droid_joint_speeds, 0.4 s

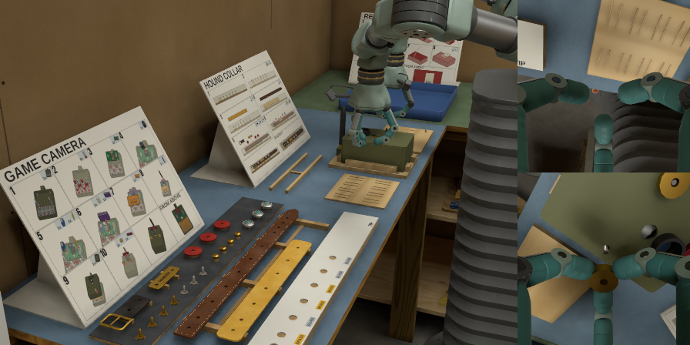R joints 114 19 -127 116 -99 65 -117, 421 -81 126, 1 0 -100, 99 11 1, 19, tips 0 -18 132, 15 8 131, -15 8 131. L joints 117 44 -127 121 -103 77 -3, 420 226 152, -1 -1 -100, 64 -77 0, 29, tips 0 23 133, 20 -11 133, -19 -11 133. Torso joints 417. Base. Camera 173 1632 663, 32 -87 -38, -94 -34 0

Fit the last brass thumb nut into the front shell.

[-0.03, -0.01, -0.01, -0.01, -0.03, -0.02, -0.02, 0.97, 0.000, 0.000, 0.000, 0.000, 0.000, 0.000, 0.000, 0.000, 0.000, 0.00, 0.00, 0.00, 0.00, 0.00, 0.00, 0.00, 0.79, 0.000, 0.000, 0.000, 0.000, 0.000, 0.000, 0.000, 0.000, 0.000, 0.000, 0.000, 0.000, 0.000]
